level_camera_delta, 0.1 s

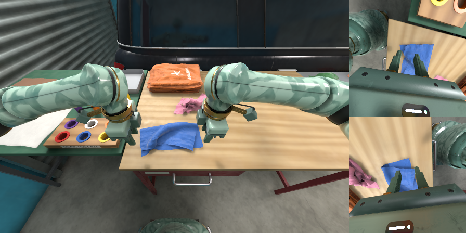R 110 347 224, 0 100 6, 0 6 -100, 35. L -143 346 212, 0 100 4, 0 -4 100, 32. Base. Head 0 49. Camera 1252, 0 75 66, 100 0 0

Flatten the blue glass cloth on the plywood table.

R472532497498500500501 L508531503500500500504 B500500500 E500499
